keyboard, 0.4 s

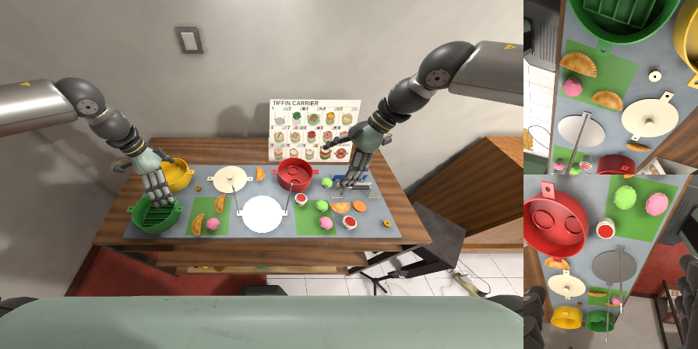R 241 422 374, -38 92 -4, 25 7 -97, 126, tips 0 -75 145, 23 74 147, 0 74 147, -23 74 147. L -312 492 353, 24 97 -3, -23 9 97, 126, tips 0 96 130, 23 -98 132, 0 -98 132, -23 -98 132. Base. Head 0 52. Camera 700, 0 79 61, 100 0 0

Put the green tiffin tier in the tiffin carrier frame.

L> a68 f67 s21 k4 q27 j8 thumb 0 2 -1 index 0 1 0 middle 0 1 0 ring 0 1 0
